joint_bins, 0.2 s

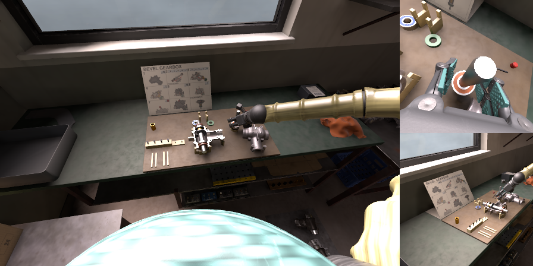R joints 105 51 47 112 42 32 70, 794 -229 70, 60 24 -77, 37 -93 -1, 50. Torso joints 709. Base. Head -2 49. Camera 129 -4 735, 66 -2 -75, -3 -100 0

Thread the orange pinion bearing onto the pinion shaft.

125 127 129 127 124 128 130 88 128 128 128 128 128 128
